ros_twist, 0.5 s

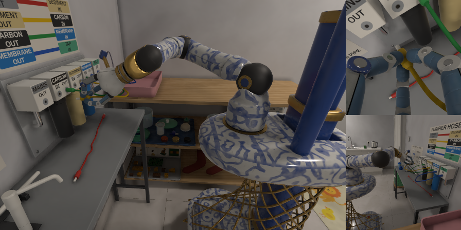R 611 73 1008, 86 -5 -50, -45 -51 -73, 8, tips 0 -9 145, 12 6 146, -12 6 146. Base. Camera 297 602 1226, 5 -89 -46, -100 -6 1

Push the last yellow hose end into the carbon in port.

twist: {linear: {x: 0.093, y: -0.034, z: 0.009}, angular: {x: 0.36, y: -0.02, z: -0.38}}
gripper: {position: 0.000}
thumb: {thumb_x: 0.000, thumb_y: 0.000, thumb_z: 0.000}
index: {index_x: 0.000, index_y: 0.000, index_z: 0.000}
middle: {middle_x: 0.000, middle_y: 0.000, middle_z: 0.000}
cmd_vel: {linear: {x: 0.000, y: 0.000}, angular: {z: 0.000}}
